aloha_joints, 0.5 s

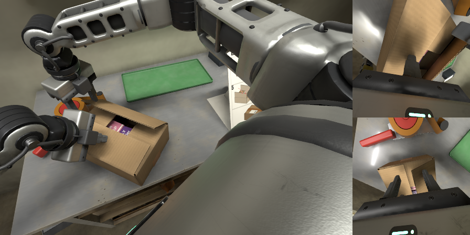R joints 92 21 -101 80 -89 75 37, 514 -67 979, 8 5 -100, 38 -92 -2, 58. L joints 61 23 -78 108 -122 72 118, 402 -48 942, 18 -42 -89, 56 -70 45, 0. Torso joints 475. Base. Head -43 53. Camera 93 -51 1340, 44 -41 -80, -68 -73 0
[1.064, 0.396, -1.356, 1.880, -2.131, 1.249, 2.057, 0.00, 1.605, 0.366, -1.763, 1.402, -1.547, 1.314, 0.642, 0.53, 0.475, 0.000, 0.000, 0.000, -0.748, 0.926]

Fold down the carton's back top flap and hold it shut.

[1.061, 0.396, -1.358, 1.874, -2.126, 1.249, 2.055, 0.00, 1.534, 0.331, -1.790, 1.375, -1.590, 1.247, 0.662, 0.53, 0.474, 0.000, 0.000, 0.000, -0.747, 0.926]
